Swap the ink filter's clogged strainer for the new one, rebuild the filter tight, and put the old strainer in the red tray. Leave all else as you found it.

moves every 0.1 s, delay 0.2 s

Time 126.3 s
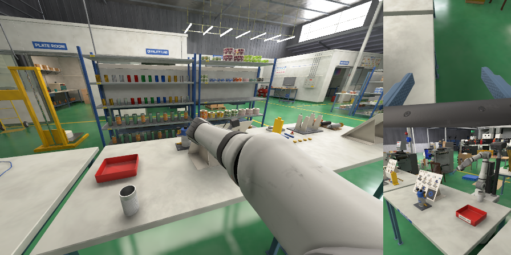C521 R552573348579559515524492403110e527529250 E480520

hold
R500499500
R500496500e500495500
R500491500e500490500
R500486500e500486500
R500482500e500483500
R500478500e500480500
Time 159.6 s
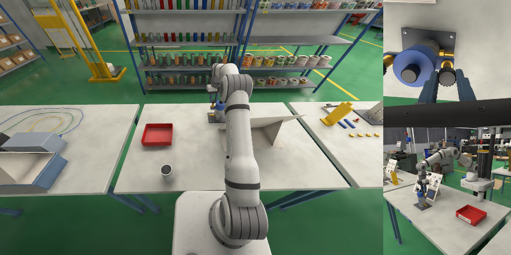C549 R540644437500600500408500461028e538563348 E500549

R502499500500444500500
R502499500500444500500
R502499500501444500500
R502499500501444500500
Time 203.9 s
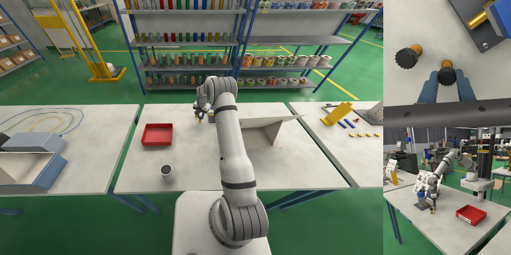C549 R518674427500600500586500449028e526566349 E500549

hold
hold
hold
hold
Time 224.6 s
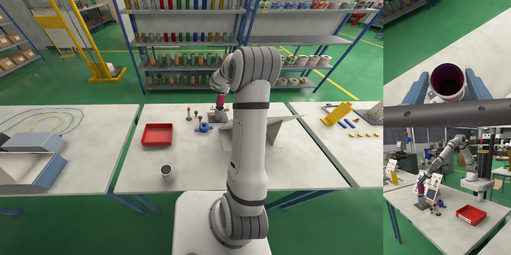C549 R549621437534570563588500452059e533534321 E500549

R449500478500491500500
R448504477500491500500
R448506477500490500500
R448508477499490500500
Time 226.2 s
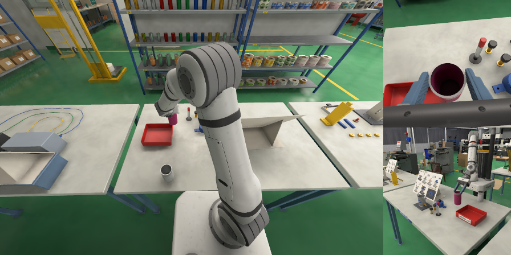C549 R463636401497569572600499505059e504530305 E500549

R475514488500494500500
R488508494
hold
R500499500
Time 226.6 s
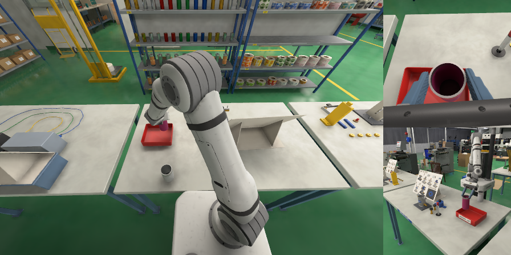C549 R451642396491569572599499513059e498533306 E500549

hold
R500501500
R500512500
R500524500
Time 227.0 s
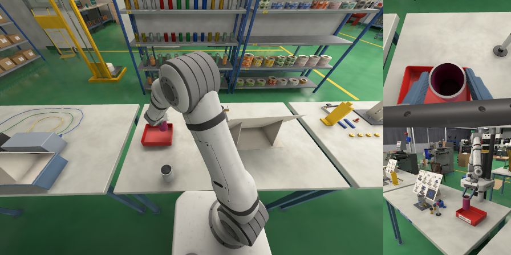C549 R451642396491569572599500513059e498534306 E500549

R500529500
R501528499
R501522499
R501516500
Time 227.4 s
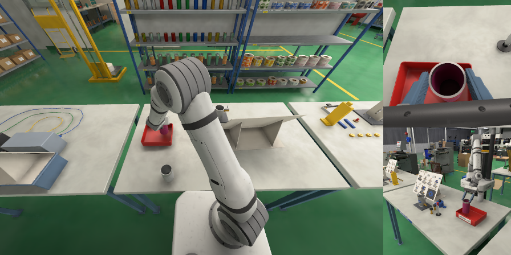C549 R451654396490569572599500513059e493539311 E500549

R500510500
R500507499
R500503499
hold
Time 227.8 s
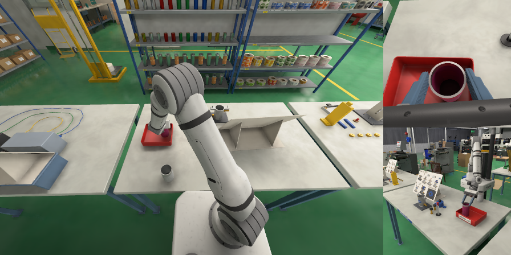C549 R451659396490569572599500513059e491542314 E500549

R500501500499500500500
hold
hold
R500501499500500500514
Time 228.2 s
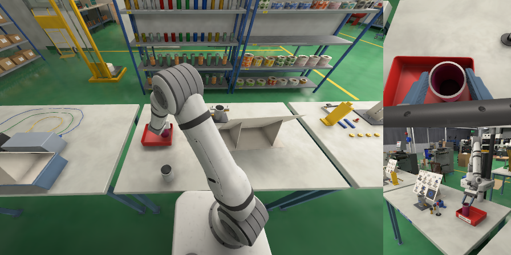C549 R451659396490569572599500513059e491542314 E500549

hold
hold
hold
R501498500
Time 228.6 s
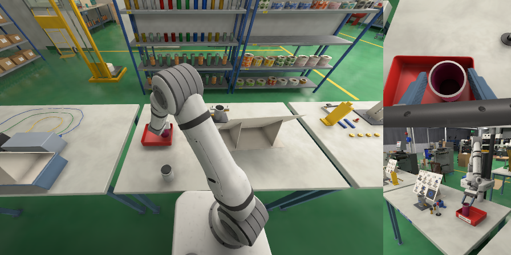C549 R451659396490569572599500513073e491542314 E500549

R500488500
R500478498
R503473488499502500500
R506475475499505500500
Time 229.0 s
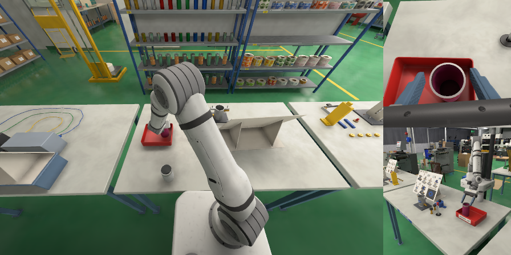C549 R451654395490569572599500513073e493539311 E500549

R508480462499507500500
R510486452499508499500
R512491448499508499500
R512495447498508500500
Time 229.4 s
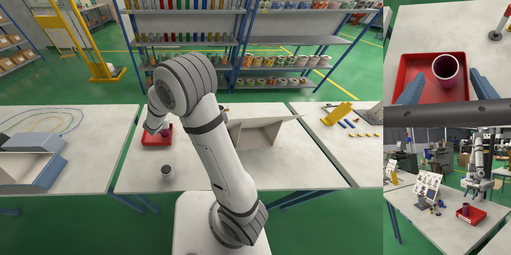C549 R454646380497570571600500504073e496531300 E500549

R512498447498509500500
R511499447498509499500
R511501446499508499500
R512502446499508500500
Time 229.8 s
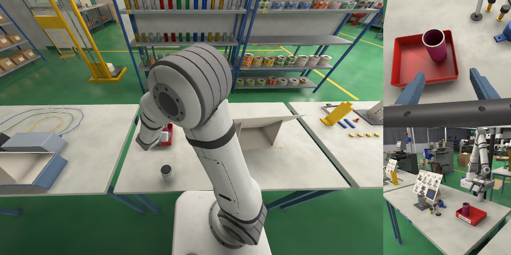C549 R459644355506572569600500491073e499525287 E500549

R512503446498509500500
R512505447498509500500
R511507447498508500500
R511509450498508500500
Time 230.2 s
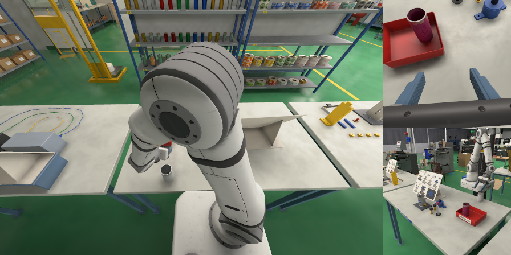C549 R463645335513573567598500480073e499523277 E500549

R509510461499507500500
R506511473499505500500
R503508487
hold
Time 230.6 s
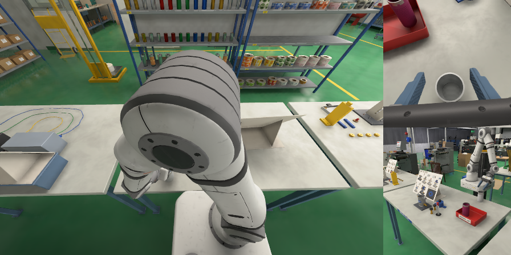C549 R467649318519574565596500471073e497523271 E500549

R500501500
hold
hold
hold
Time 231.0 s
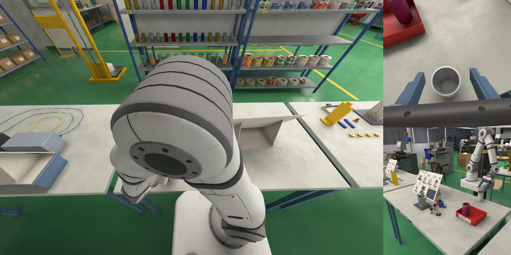C549 R467650317519574564596500471073e496523270 E500549

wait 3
R499505502
R499509503
R498513504
R499514504
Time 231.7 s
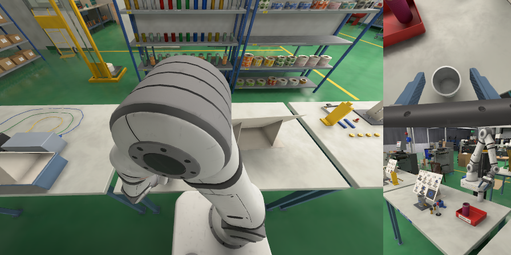C549 R467652317519574564596500471073e494525271 E500549

R500515502
R500515501
R500511500
R500506500
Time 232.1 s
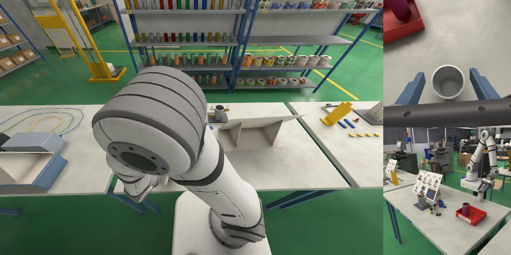C549 R466658318520574564596500471073e487528273 E500549

R500502500
hold
hold
R500500500500500500460
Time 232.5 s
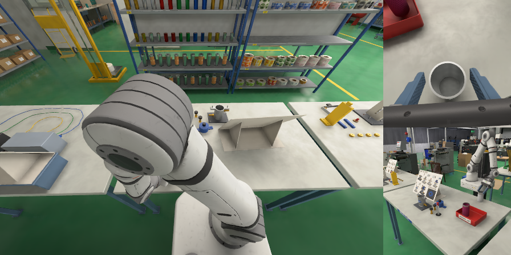C549 R466660318519574564596500471073e485529274 E500549

R500500500500500500460
R500500500500500500460
R500500500500500500460
R500500500500500500460
R500500500500500500490
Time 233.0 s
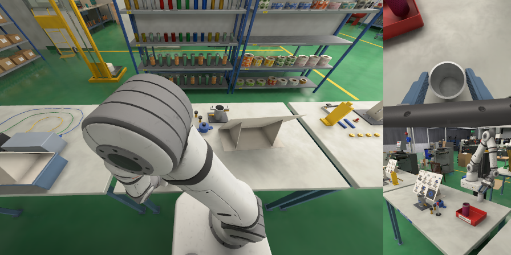C549 R466660318519574564596500471059e485529274 E500549

R500500500500500499490
R500500500500500499490
hold
hold
hold
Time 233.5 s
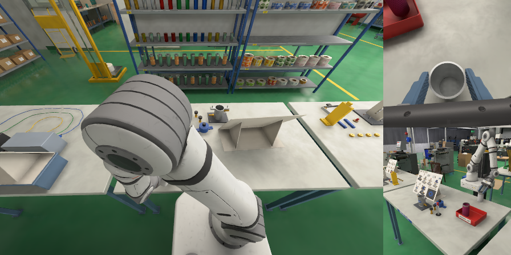C549 R466660318520574564596500471058e485529274 E500549

hold
R500488500
R501477501
R507472509500501501500
R515473520500502501500
R522476532500503500500
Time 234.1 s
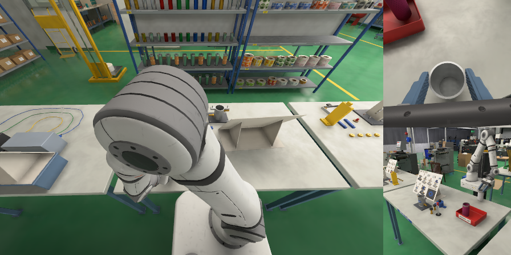C549 R467653320520574564595500470058e493525273 E500549

R528479539500504500500
R530481542501504500500
R530482543501503500500
R531484543501503500500
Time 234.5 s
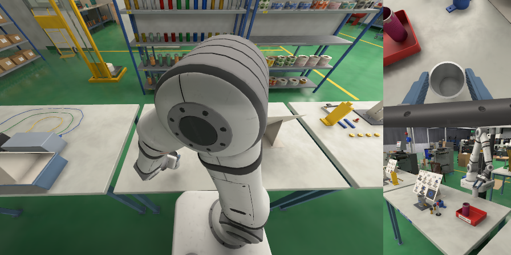C549 R479643335523575562594500465058e508520276 E500549

R531485543501503500500
R531486544500503500500
R531487545500504499500
R531488545501504499500
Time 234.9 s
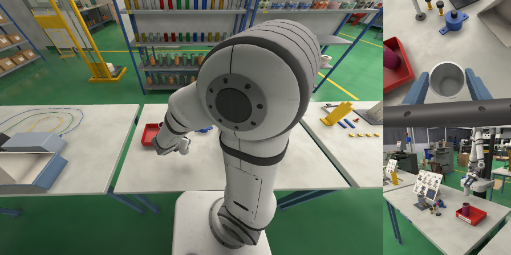C549 R492637354526575561592500461058e517518280 E500549

R531488544501503500500
R531489544501503500500
R531489545501503500500
R531490546500503500500
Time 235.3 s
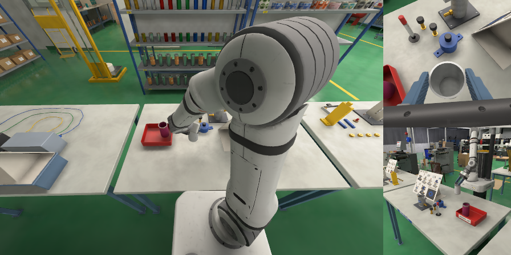C549 R508632375530574560590500456058e521519285 E500549

R532491545500504500500
R532492545501504500500
R531492546501503500500
R531492546501503500500
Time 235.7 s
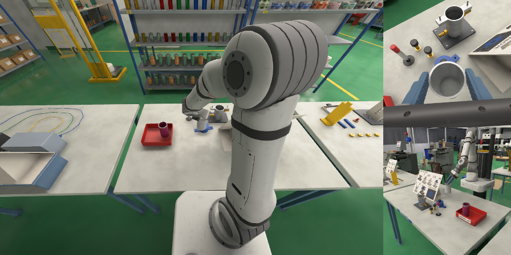C549 R520628391532575558588500452058e524521294 E500549

R532493545501503499500
R532494545501503499500
R531495546500503500500
R531497547500503500500
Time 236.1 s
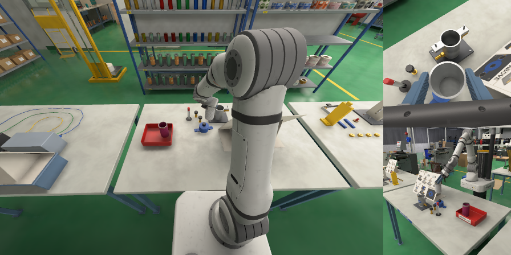C549 R536625413536574557585500447058e528525305 E500549

R532499546501503500500
R532502545501504500500
R530505543501503500500
R522511533501502500500
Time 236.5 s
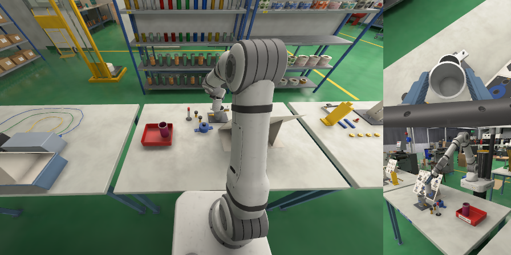C549 R549625429538575555582500443058e532532319 E500549

R514514521501502500500
R506509510
R501503503
hold
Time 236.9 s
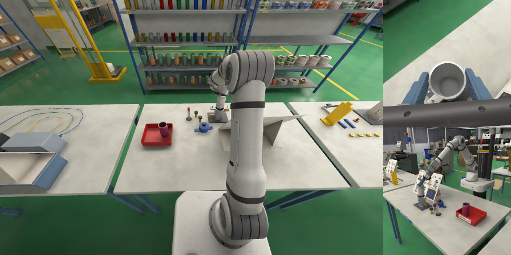C549 R556630439539574554581500441058e534539327 E500549

hold
R500505500
R500511500
R500514500
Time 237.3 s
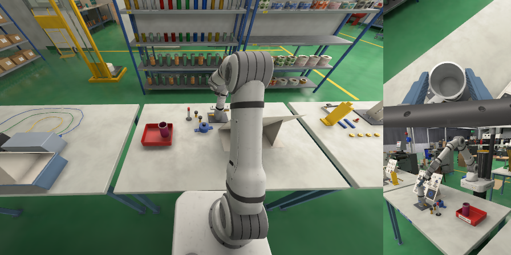C549 R556630439539574554581500441058e534539328 E500549

R500515500
R500519499
R500524500
R500527500
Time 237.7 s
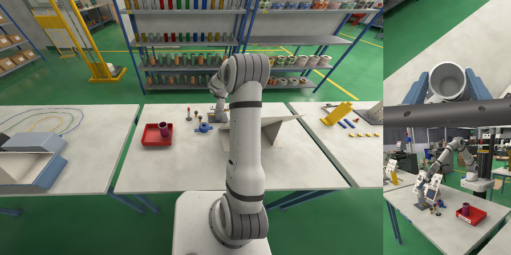C549 R556637440540574554581500441058e534542331 E500549

R500528499
R500527500500500500500
R500525499
R500519499
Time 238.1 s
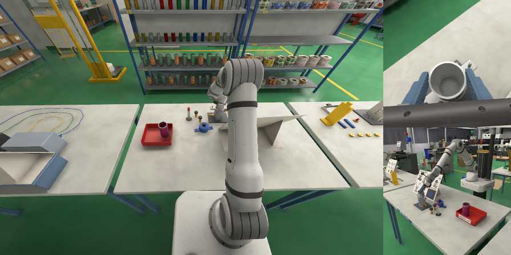C549 R556651440540574554581500441058e534547336 E500549

R500513499
R500507500
R500504500
hold
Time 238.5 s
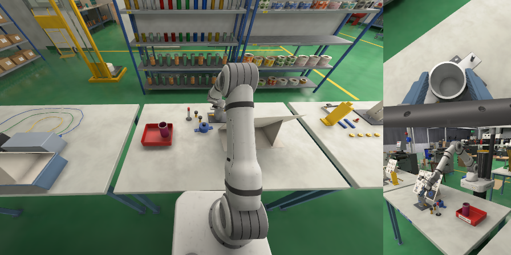C549 R556655440540574554581500441058e534550339 E500549

hold
R500503500499500500514
hold
hold
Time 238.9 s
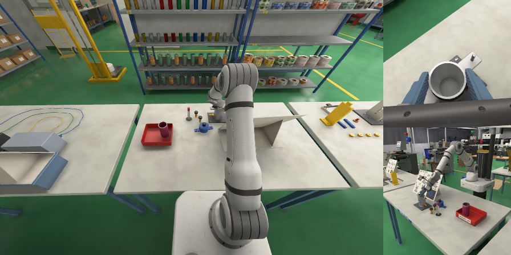C549 R556655440540574554581499441058e534550339 E500549

hold
hold
hold
R500492500
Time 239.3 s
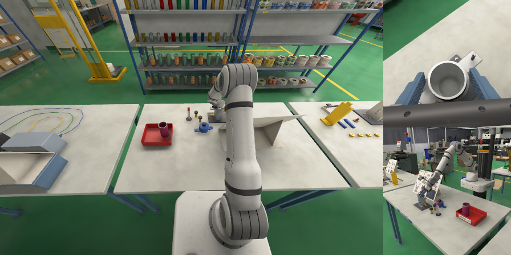C549 R556656440540574554581499441072e534551339 E500549

R500481500
R492473499501498500461
R479471498501494500500
R464475498502491499500
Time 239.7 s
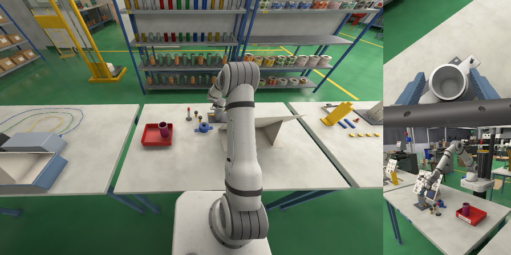C549 R553648439539574555582500443067e533547336 E500549

R453482497502490499500
R446490497502490499500
R443496496502489499500
R443499496502489499500
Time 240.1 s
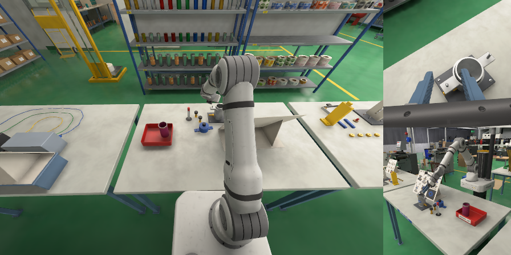C549 R536642439532572562589500454035e526542330 E500549

R444501496502489499500
R444504496502489500500
R444508496501489500500
R452510497501491500500
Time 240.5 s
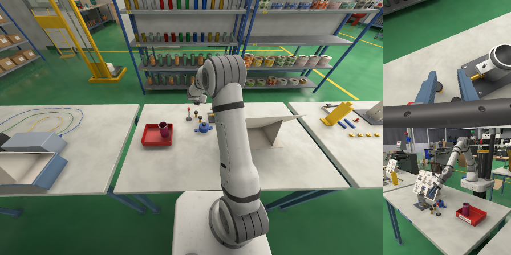C549 R511642437523570568595500469033e517542328 E500549

R465513498501493500500
R480511498501495500500
hold
hold
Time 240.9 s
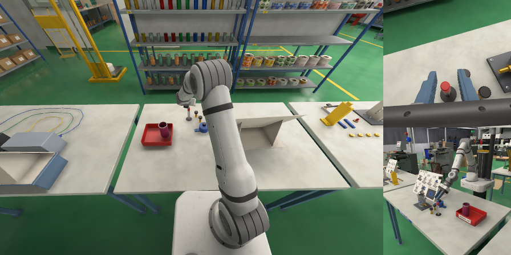C549 R496647436515568571598499479033e511545329 E500549

R500500500
hold
R500505500
R501512500
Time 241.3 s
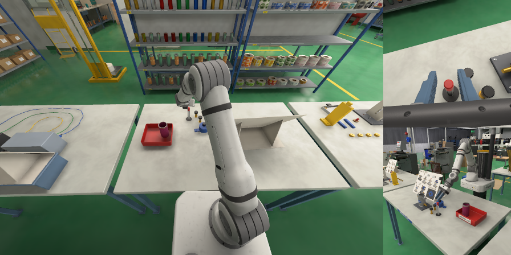C549 R495647436515568571598500480033e510545329 E500549

R501518500
R500520500
R500516499
R500509499
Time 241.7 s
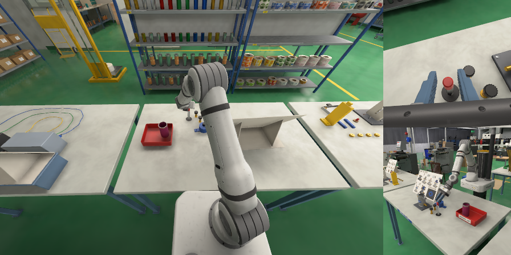C549 R495655436515568571598500480033e509549332 E500549

R500504500
hold
R500500500
R500499499500500500467
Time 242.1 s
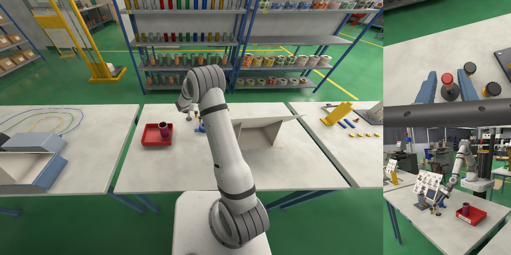C549 R495657436515568571598500480033e509550334 E500549

hold
R500500500
hold
hold
hold
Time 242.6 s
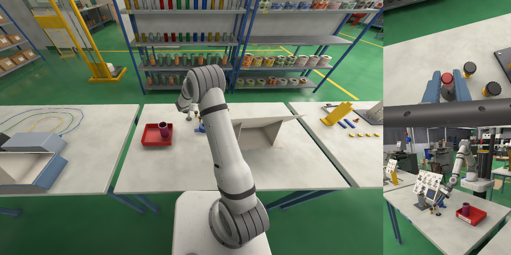C549 R495656436515568571598500480019e509550334 E500549

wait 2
R501488500
R502475500500502500500
R507460501501504500500
R513452501501506500500
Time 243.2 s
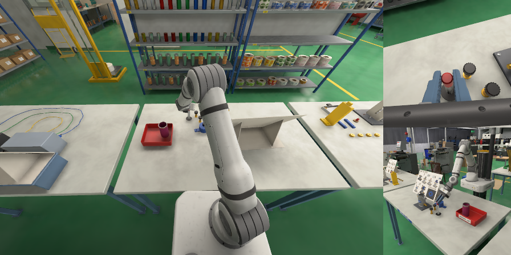C549 R496652436516569571598500479018e510548331 E500549

R523451502500507500500
R532456502500507500500
R540463503501506500500
R545469504501507500500
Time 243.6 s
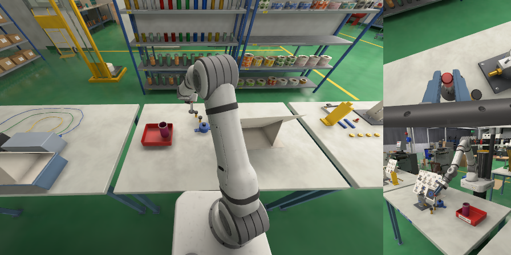C549 R505632437522569569595500470018e515539324 E500549

R549475504500507500500
R551480504500507500500
R553486503500507500500
R553491503500507500500
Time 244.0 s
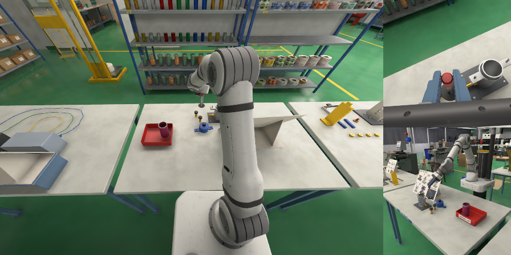C549 R526622438529568567592500461018e524534320 E500549

R553496504501507500500
R551500503501507499500
R540505502500505499500
R527508501500504500500
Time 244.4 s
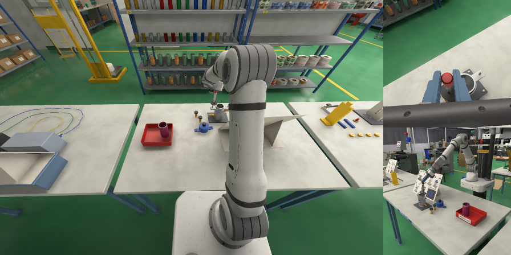C549 R548620439536568564587500451018e532534321 E500549

R513506501
R504502500
hold
hold
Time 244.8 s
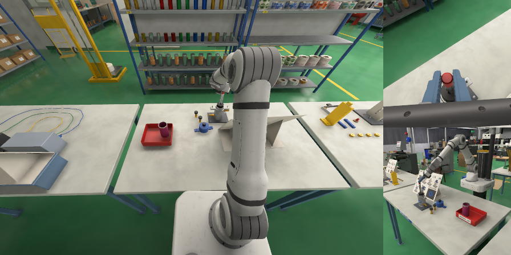C549 R556623440538568563586500448018e535535323 E500549

hold
hold
R500504499
R500510499
R500514500
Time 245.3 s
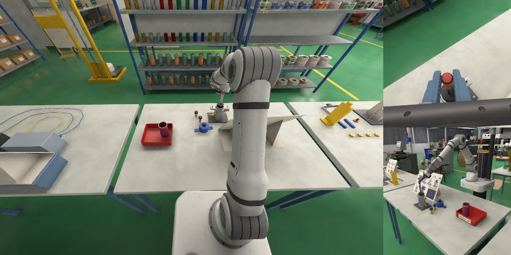C549 R556623440538568563586500448018e535536323 E500549

R500516500
R500521499
R500526499
R500530499
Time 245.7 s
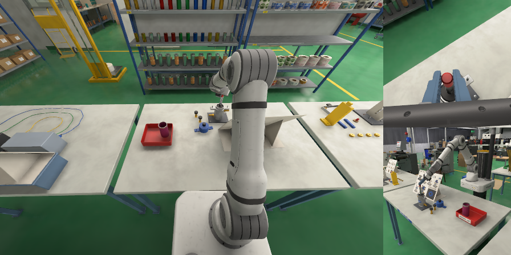C549 R556631440538568563586500448018e535538327 E500549

R500533499
R500532499
R500529499
R500522499
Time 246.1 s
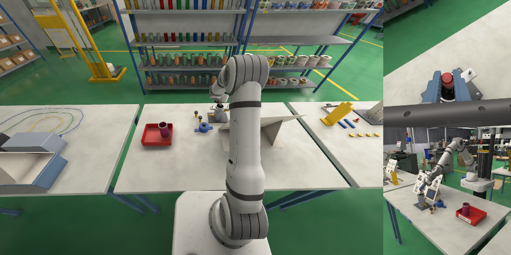C549 R556644440538568563586500448018e534544332 E500549

R500513499
R500506499
R500503499
hold
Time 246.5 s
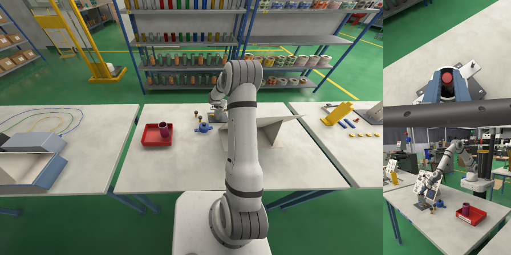C549 R556651440538568563586500448018e534547336 E500549

R500503500499500500500
hold
hold
R500503499499500500515
